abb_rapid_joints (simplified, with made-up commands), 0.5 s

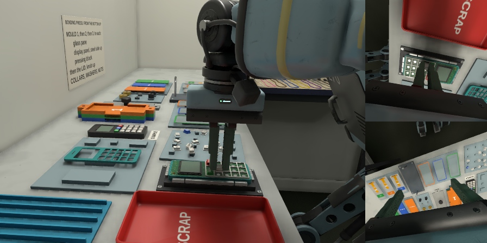R joints 157 34 -89 102 -54 105 -107, 409 -139 321, 0 0 -100, 0 100 0, 110. L joints 118 76 -88 126 90 -90 -35, 400 353 46, 0 0 -100, 100 9 0, 9. Torso joints 373. Base. Camera 399 785 250, 14 -94 -31, -99 -15 2
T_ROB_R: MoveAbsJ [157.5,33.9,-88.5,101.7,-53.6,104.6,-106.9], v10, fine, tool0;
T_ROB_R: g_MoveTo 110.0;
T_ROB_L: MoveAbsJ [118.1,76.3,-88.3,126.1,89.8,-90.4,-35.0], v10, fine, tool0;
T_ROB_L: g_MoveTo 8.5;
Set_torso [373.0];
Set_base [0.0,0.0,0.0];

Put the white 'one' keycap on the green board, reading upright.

T_ROB_L: MoveAbsJ [117.6,76.3,-88.5,126.1,89.3,-90.0,-35.0], v10, fine, tool0;
T_ROB_L: g_MoveTo 23.5;
Set_base [-0.1,0.1,0.0];
